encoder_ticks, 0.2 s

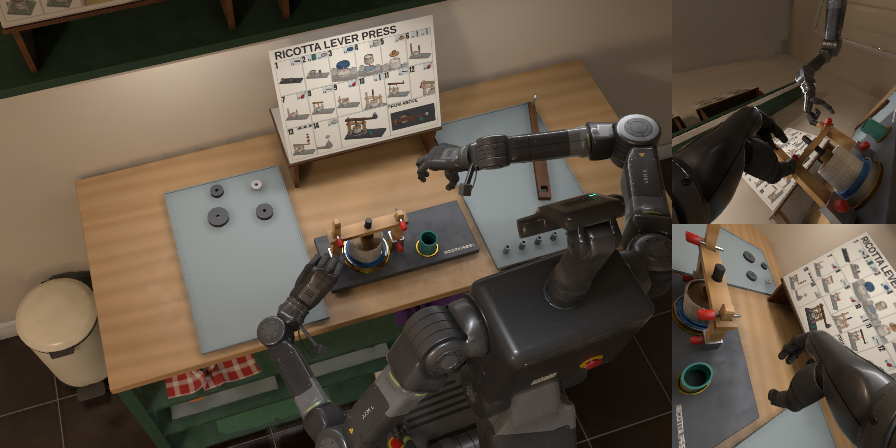R joints 83 32 -95 105 53 -54 41, 483 -26 179, 8 -5 -100, 74 67 3, 49, tips 15 15 125, 24 79 126, 6 79 125, -10 40 66, -22 39 59. L joints -18 35 14 97 144 -68 -122, 360 282 167, 67 -65 -36, 2 50 -87, 16, tips 15 -25 124, 15 -69 126, 7 -44 74, -10 -40 66, -22 -39 59. Torso joints 368. Base. Camera -403 583 1708, 48 -19 -86, -35 -94 1
2988,2416,972,3246,2649,1428,2513,49,15,15,125,24,79,126,6,79,125,-10,40,66,-22,39,59,1845,2445,2212,3146,3687,1279,664,16,15,-25,124,15,-69,126,7,-44,74,-10,-40,66,-22,-39,59,368,0,0,2048

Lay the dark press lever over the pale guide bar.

2988,2505,947,3238,2700,1514,2373,49,15,14,124,24,79,125,6,79,125,-10,40,66,-21,39,59,1845,2445,2213,3147,3687,1279,664,15,15,-25,124,15,-69,125,6,-43,74,-10,-41,65,-21,-39,59,368,0,0,2048
